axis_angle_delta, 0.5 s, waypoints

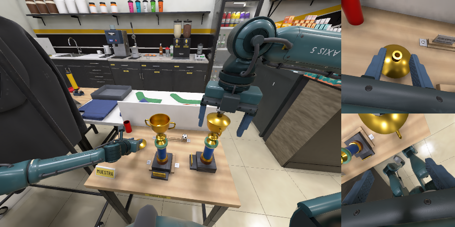R 334 -195 342, 0 0 -100, -54 -84 0, 94. L 585 101 61, 76 -29 -58, -36 -93 0, 42. Base. Camera 116 -15 559, 81 -14 -57, -17 -99 0

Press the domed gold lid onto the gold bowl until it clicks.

right position: 0.0 0.0 0.0; rotation: -0.55 0.60 -0.58 0.1
left position: 1.1 -0.5 -1.8
base: 0.0 0.0 0.0
